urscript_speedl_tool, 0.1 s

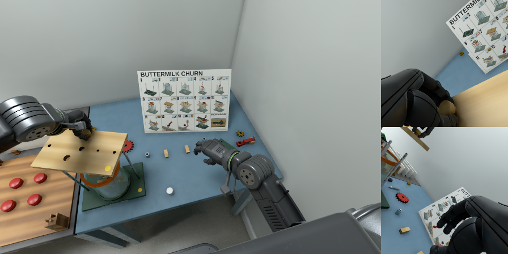R 39 536 296, -29 91 30, -64 -42 65, 25, tips 12 20 104, 20 59 106, 5 58 106, -8 34 55, -18 33 50. L -315 442 322, 2 100 -2, 15 -2 -99, 11, tips 12 -25 104, 20 -50 105, 5 -48 105, -9 -36 47, -18 -35 43. Base. Camera 738, 0 79 62, 100 0 0

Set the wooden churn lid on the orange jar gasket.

speedl(in_tool([0.000, 0.000, 0.000, 0.00, 0.00, 0.00]), a=5) # right
rq_move(173) # right
set_thumb([0.000, 0.000, 0.000]) # right
set_index([0.000, 0.000, 0.000]) # right
set_middle([0.000, 0.000, 0.000]) # right
set_ring([0.000, 0.000, 0.000]) # right
set_little([0.000, 0.000, 0.000]) # right
speedl(in_tool([-0.027, 0.002, 0.032, 0.00, -0.02, -0.76]), a=5) # left
rq_move(254) # left
set_thumb([0.000, 0.000, 0.000]) # left
set_index([0.000, 0.000, 0.000]) # left
set_middle([0.000, 0.000, 0.000]) # left
set_ring([0.000, 0.000, 0.000]) # left
set_little([0.000, 0.000, 0.000]) # left
set_base([0.000, 0.000, 0.00])
